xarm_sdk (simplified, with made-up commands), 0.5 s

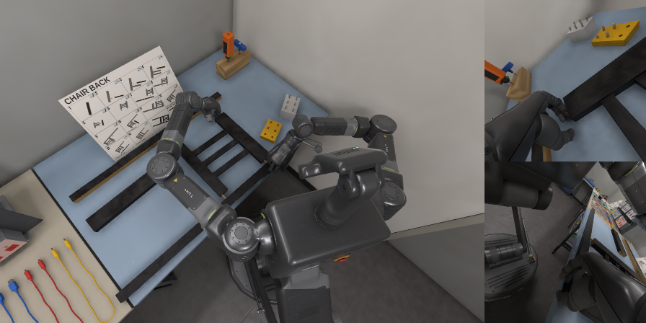R 329 -34 17, -1 0 -100, -50 86 0, 20, tips 15 30 125, 24 64 126, 7 65 125, -10 40 66, -21 39 59. L 646 188 18, 1 0 -100, -51 86 -1, 20, tips 15 -30 124, 23 -66 126, 6 -64 125, -10 -40 66, -22 -39 60. Base. Camera -9 282 930, 39 -17 -90, -26 -96 7
right.set_servo_cartesian([329.0, -34.2, 17.0, 179.9, -0.3, -149.8])
right.set_gripper_position(178)
right.move_thumb(15.2, 29.6, 124.6)
right.move_index(23.8, 64.4, 125.6)
right.move_middle(7.0, 65.1, 125.1)
right.move_ring(-9.8, 40.0, 65.7)
right.move_little(-21.4, 39.2, 59.5)
left.set_servo_cartesian([645.8, 187.8, 18.0, -179.7, 0.7, -149.6])
left.set_gripper_position(180)
left.move_thumb(15.3, -29.5, 124.5)
left.move_index(22.5, -65.8, 126.1)
left.move_middle(6.2, -63.9, 124.8)
left.move_ring(-9.8, -40.3, 65.9)
left.move_little(-21.6, -39.1, 59.7)
base.move(0.0, 0.0, 0.0)

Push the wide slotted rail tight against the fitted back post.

right.set_servo_cartesian([337.8, -30.5, 16.4, 180.1, 0.1, -150.0])
right.set_gripper_position(175)
right.move_thumb(15.3, 29.4, 124.6)
right.move_index(24.1, 64.0, 125.0)
right.move_middle(6.0, 64.1, 125.9)
right.move_ring(-9.8, 40.7, 65.8)
right.move_little(-21.2, 38.9, 60.2)
left.set_servo_cartesian([627.0, 177.0, 16.3, -179.9, 0.0, -149.6])
left.set_gripper_position(175)
left.move_thumb(15.3, -29.4, 124.5)
left.move_index(25.4, -63.6, 125.2)
left.move_middle(6.2, -64.1, 124.8)
left.move_ring(-9.9, -40.4, 66.6)
left.move_little(-21.2, -38.9, 60.4)
base.move(0.0, -0.1, 0.0)
